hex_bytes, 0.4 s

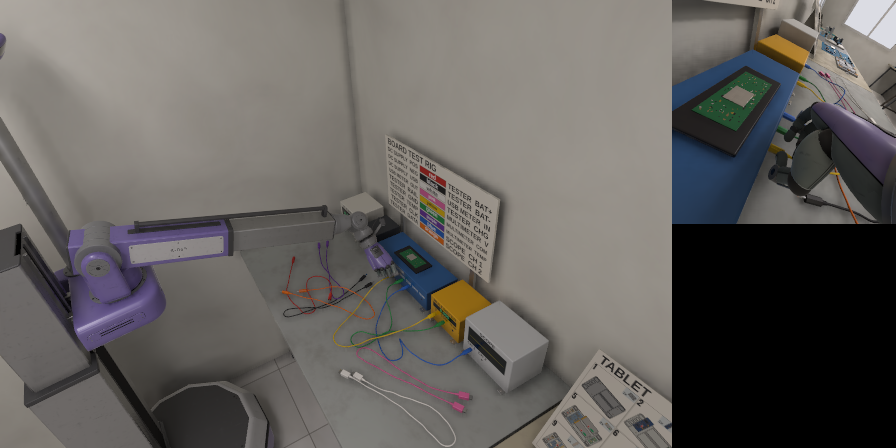R 79 1050 1157, 24 96 11, 41 0 -91, 4, tips 18 31 104, 18 64 105, 6 36 86, -8 31 78, -18 32 70. Base. Camera 1098, -7 57 82, 99 12 0

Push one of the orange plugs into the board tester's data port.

5505196168AB801586F48800800800800800800800800800800800800800800800800800800
